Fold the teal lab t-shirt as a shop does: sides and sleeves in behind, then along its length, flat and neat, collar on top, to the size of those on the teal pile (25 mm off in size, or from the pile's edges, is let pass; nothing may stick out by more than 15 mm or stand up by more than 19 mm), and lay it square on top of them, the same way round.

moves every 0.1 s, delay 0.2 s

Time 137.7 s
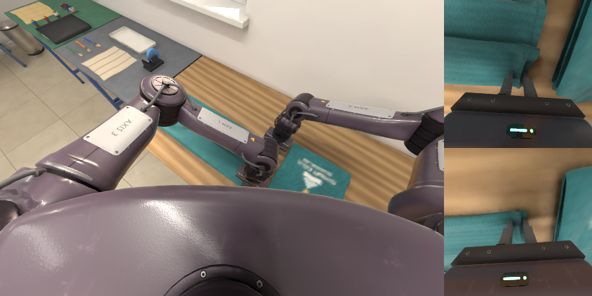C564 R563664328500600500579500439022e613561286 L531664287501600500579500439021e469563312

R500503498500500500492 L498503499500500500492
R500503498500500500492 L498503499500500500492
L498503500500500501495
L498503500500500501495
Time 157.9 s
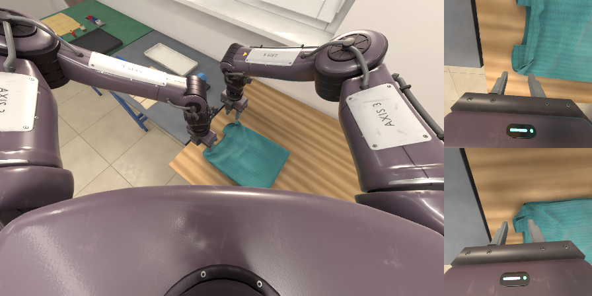C564 R517645364500600500579500438044e561543311 L486644324500600500578500438044e424536313

R507506480500501501480 L520506498500500500480
R506507482 L518507498
R506508484500500500493 L516508497501500500493
R507509487 L513509496
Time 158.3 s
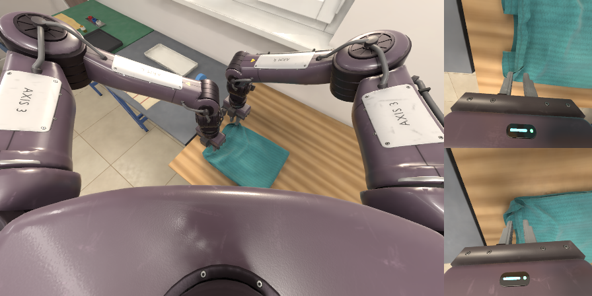C564 R520647356500600500578500438021e569543311 L494647324500600499578500438021e431539316

R508510489 L511509494
R508511491 L509511494
R507513493 L508513494
R506514494 L507515494e510509502
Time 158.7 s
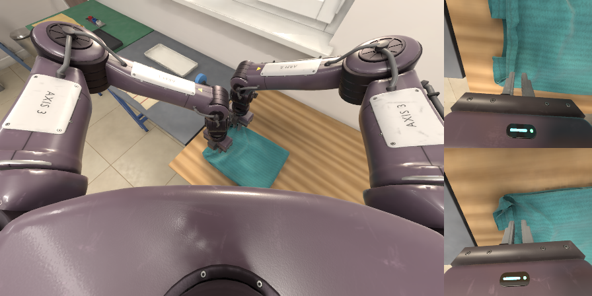C564 R523652351500600500578500438014e573545310 L500652322499600500578500438014e438543317

R505515494 L505515495e511507501
R504512496 L503512495e507508500
R503508497 L502508497
R500504499 L500505499
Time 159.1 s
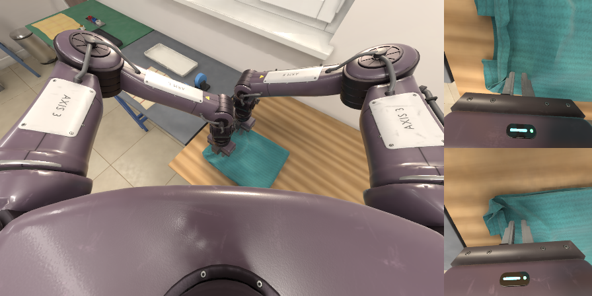C564 R525657348500600500578500438014e575548309 L503657320499600500578500438014e442546317

R498502500 L498502500
R496500502 L496500502
R495500503 L494500503
R493500504 L493501504
